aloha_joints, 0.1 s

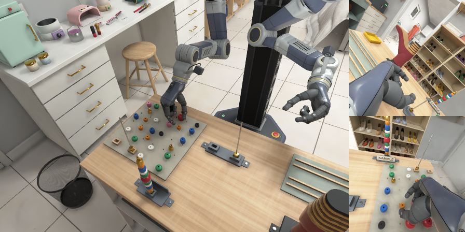R joints -43 16 39 98 -11 -68 34, 538 -115 56, 15 34 -93, 91 -42 0, 16, tips 15 25 124, 15 69 125, 6 43 74, -10 41 66, -21 39 60. L joints 87 -39 -34 120 62 -58 -5, 445 235 172, 78 -60 -18, -61 -79 0, 21, tips 15 -21 125, 15 -72 125, 6 -44 74, -10 -40 66, -22 -39 60. Torso joints 556. Base. Camera 992 237 652, -55 -45 -71, -55 83 -9
[1.520, -0.673, -0.592, 2.097, 1.082, -1.012, -0.082, 0.22, 0.015, -0.021, 0.125, 0.015, -0.072, 0.125, 0.006, -0.044, 0.074, -0.010, -0.040, 0.066, -0.022, -0.039, 0.060, -0.748, 0.276, 0.673, 1.704, -0.184, -1.180, 0.588, 0.17, 0.015, 0.025, 0.124, 0.015, 0.069, 0.125, 0.006, 0.043, 0.074, -0.010, 0.041, 0.066, -0.021, 0.039, 0.060, 0.556, 0.000, 0.000, 0.000]

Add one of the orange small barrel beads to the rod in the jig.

[1.520, -0.673, -0.593, 2.097, 1.080, -1.012, -0.080, 0.22, 0.015, -0.021, 0.125, 0.015, -0.072, 0.125, 0.006, -0.044, 0.074, -0.010, -0.040, 0.066, -0.021, -0.039, 0.060, -0.748, 0.265, 0.673, 1.683, -0.180, -1.151, 0.594, 0.17, 0.015, 0.025, 0.124, 0.015, 0.069, 0.125, 0.006, 0.043, 0.074, -0.010, 0.041, 0.066, -0.021, 0.039, 0.060, 0.556, 0.000, 0.000, 0.000]
